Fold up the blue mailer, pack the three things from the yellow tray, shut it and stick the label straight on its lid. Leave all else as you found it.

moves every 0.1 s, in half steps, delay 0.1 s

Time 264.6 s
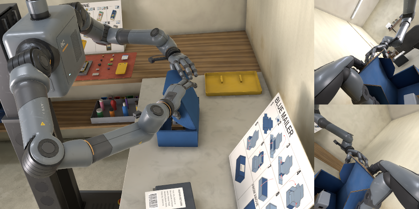C533 R506678520540570559526430566096t517486621i529605624m506607625r482607621e414648423 L510679556529570435486570570096t518509622i529396624m506393624r482393621e418661648

R476530504493472481500t501504501 L476532500504528480500t501498501
R482528501489472483500 L480528502509526481500
R484526501485476485500 L486526503513524483500t500498501
R484518495477484490500 L486520507521516486500t499497500
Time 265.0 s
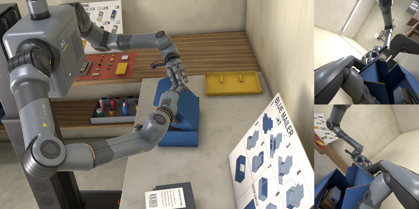C533 R501683521538569562506431572096t519487622i529606623m506607625r482607621e416648423 L505684556526568432507569572096t519510622i529393623m506393624r482393621e418664645

R481512491473492492500t499503501 L485512511527508488500
R485504493482496495500t499504501 L487504509519504493500t498497500
Rt499500500 Li500499499
Rt499497499 Lt499503500
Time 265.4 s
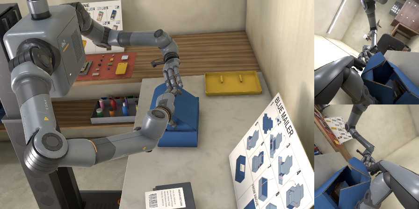C533 R498686520538575553496443582096t518490622i529607623m506607625r482607621e418641420 L502687558527576441519556581096t518508622i529393623m506393624r482393621e420660649

Lt499504500
Lt500504500
Li500498499
Lt500502500
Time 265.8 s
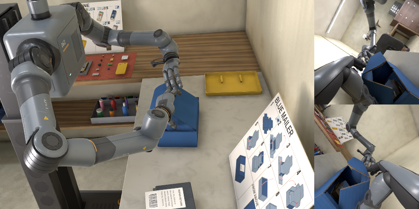C533 R498686519538576553496444583096t517487622i529606623m506607625r482607621e418641420 L502687558527576441519556581096t517511622i529394623m506393624r482393621e420660649

hold
hold
hold
hold
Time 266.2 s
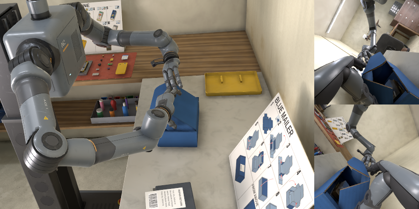C533 R498686519538576553496444583096t517487622i529606624m506607625r482607621e418641420 L502687558527576441519556581096t517513622i529394624m506393624r482393621e420660649

hold
hold
Li500497498
hold
hold
Li500496498
hold
Li500496497
Ri500501500 Li501495497
R500500500
hold
hold
Li501495497
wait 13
Ri500499500
hold
hold
hold
hold
